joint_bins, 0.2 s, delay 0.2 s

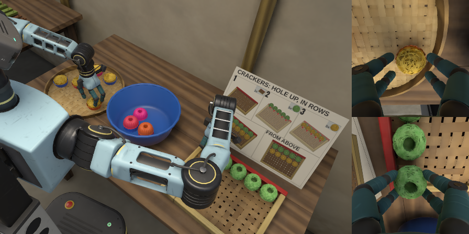R joints 49 92 -55 102 -90 84 26, 394 -486 74, 0 0 -100, -96 28 0, 37, tips 18 -27 130, 19 27 131, -19 26 131, -19 -26 131. L joints 101 28 -109 107 -84 73 -28, 418 59 61, 0 0 -100, -26 -97 0, 52, tips 19 34 131, 19 -34 131, -19 -35 131, -19 35 131. Torso joints 596. Base. Camera -223 -549 908, 62 22 -75, 40 -91 6

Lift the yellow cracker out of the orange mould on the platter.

127 128 127 127 127 125 128 51 128 128 128 128 128 128 128 128 128 128 128 128 128 128 128 128 128 128 128 85 128 125 128 128 130 128 128 130 128 128 131 128 128 128 128 128
